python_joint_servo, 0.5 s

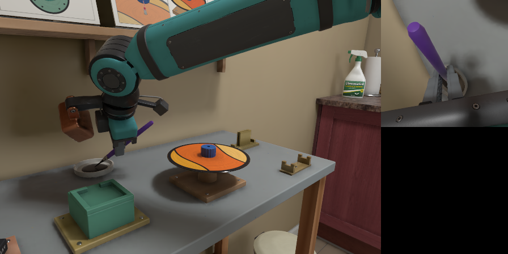R joints -44 4 104 -31 54 -31, 634 416 61, 54 -7 -84, -84 -1 -54, 10. Camera 38 544 265, 86 -45 -25, -46 -89 2
arm.servo_j([-0.761, 0.073, 1.815, -0.548, 0.947, -0.539])
arm.gripper.move(0.010)

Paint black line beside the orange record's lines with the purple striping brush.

arm.servo_j([-0.745, 0.030, 1.766, -0.531, 1.187, -0.639])
arm.gripper.move(0.000)
